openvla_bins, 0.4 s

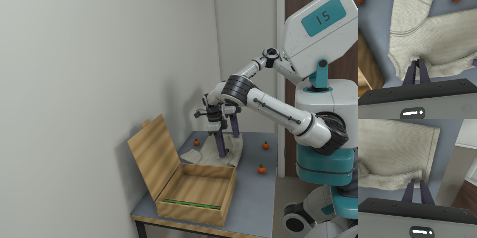R 303 79 1356, 23 93 30, 36 -37 86, 20. L 200 156 1181, 24 92 30, 36 -37 86, 12. Base. Camera 609, -14 -93 -34

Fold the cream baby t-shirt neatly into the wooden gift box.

121 129 133 126 129 125 40 116 131 133 126 130 124 24 128 128 128
